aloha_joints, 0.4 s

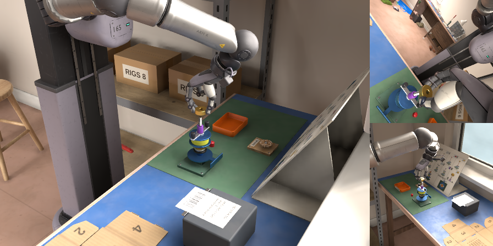R joints 109 18 50 77 -40 -93 -146, 445 -77 165, 0 0 -100, -99 -12 0, 23, tips 13 20 104, 20 55 105, 5 55 106, -9 36 46. Torso joints 743. Base. Camera 931 -831 652, -50 70 -51, 82 57 -1
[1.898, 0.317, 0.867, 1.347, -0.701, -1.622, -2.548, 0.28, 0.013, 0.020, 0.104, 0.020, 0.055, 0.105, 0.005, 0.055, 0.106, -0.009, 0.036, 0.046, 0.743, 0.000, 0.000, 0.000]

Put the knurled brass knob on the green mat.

[1.908, 0.379, 0.853, 1.445, -0.583, -1.443, -2.270, 0.10, 0.014, 0.032, 0.101, 0.019, 0.048, 0.103, 0.005, 0.047, 0.103, -0.009, 0.036, 0.046, 0.743, 0.000, 0.000, 0.000]
